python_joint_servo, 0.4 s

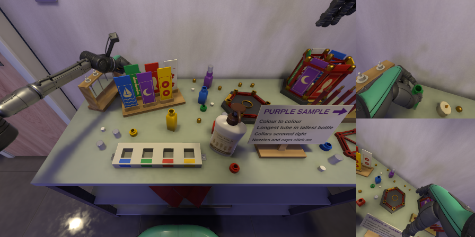R joints 120 76 -76 107 86 -91 31, 482 -341 1174, 0 1 -100, 100 -1 0, 96, tips 15 -12 123, 21 106 124, 4 106 125, -13 107 122, -28 104 102. L joints 80 36 -74 58 64 -31 73, 775 207 912, 35 -61 -71, -87 -50 0, 8, tips 15 -29 124, 16 -61 125, 6 -44 70, -10 -40 62, -21 -40 56. Torso joints 227. Base. Head 0 40. Camera 146 0 1275, 66 0 -75, 0 -100 0
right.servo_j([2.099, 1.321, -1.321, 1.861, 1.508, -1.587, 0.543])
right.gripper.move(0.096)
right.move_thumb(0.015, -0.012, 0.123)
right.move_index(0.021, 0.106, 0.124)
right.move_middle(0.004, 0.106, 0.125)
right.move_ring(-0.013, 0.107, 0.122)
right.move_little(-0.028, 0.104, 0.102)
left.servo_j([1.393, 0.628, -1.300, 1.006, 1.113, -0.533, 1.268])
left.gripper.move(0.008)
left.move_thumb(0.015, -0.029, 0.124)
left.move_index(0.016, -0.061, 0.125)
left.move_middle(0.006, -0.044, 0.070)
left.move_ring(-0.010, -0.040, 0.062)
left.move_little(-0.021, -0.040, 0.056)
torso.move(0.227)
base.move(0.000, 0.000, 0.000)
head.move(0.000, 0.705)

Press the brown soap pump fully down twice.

right.servo_j([2.099, 1.322, -1.321, 1.863, 1.508, -1.587, 0.543])
left.servo_j([1.418, 0.643, -1.286, 1.039, 1.110, -0.577, 1.277])
left.gripper.move(0.000)
left.move_thumb(0.017, -0.047, 0.119)
left.move_index(0.018, -0.044, 0.119)
left.move_middle(0.006, -0.044, 0.066)
left.move_ring(-0.010, -0.041, 0.057)
left.move_little(-0.021, -0.040, 0.053)
